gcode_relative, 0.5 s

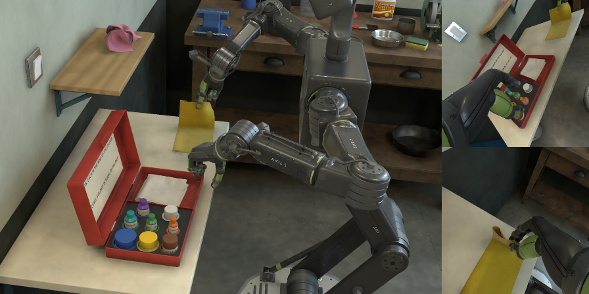R 441 -275 932, 31 31 -90, 10 -95 -29, 0, tips 16 40 123, 23 56 125, 7 55 125, -10 43 56, -22 42 51. L 339 337 1054, 8 -6 -100, -78 62 -9, 39, tips 15 -20 125, 23 -74 125, 6 -74 125, -10 -40 66, -22 -40 59. Base. Camera 210 1626 1965, 6 -84 -53, -99 -10 5

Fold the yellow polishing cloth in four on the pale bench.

T1 G91 G1 X-0.6 Y38.4 Z6.2 A-14.7 B-1.9 C0.3 S0.0
T2 G91 G1 X0.6 Y0.8 Z-0.4 A0.0 B0.0 C0.0 S39.5
